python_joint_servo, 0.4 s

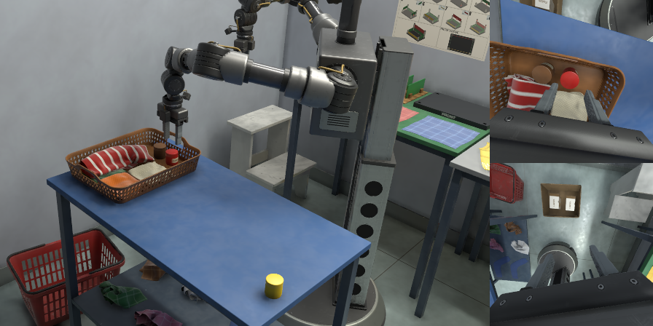R joints 134 60 -130 114 -81 18 -27, 438 -449 213, 0 0 -100, -26 -97 0, 68. L joints 102 8 -115 74 -71 17 31, 602 115 105, 0 0 -100, -82 57 0, 51. Torso joints 703. Base. Camera 173 1829 947, 9 -88 -47, -99 -13 7
right.servo_j([2.335, 1.043, -2.273, 1.988, -1.414, 0.317, -0.467])
right.gripper.move(0.068)
left.servo_j([1.772, 0.142, -2.001, 1.286, -1.235, 0.303, 0.546])
left.gripper.move(0.051)
torso.move(0.703)
base.move(0.000, 0.000, 0.000)

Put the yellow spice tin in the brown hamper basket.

right.servo_j([2.336, 1.043, -2.273, 1.991, -1.414, 0.317, -0.465])
left.servo_j([1.790, 0.177, -1.988, 1.335, -1.249, 0.299, 0.555])
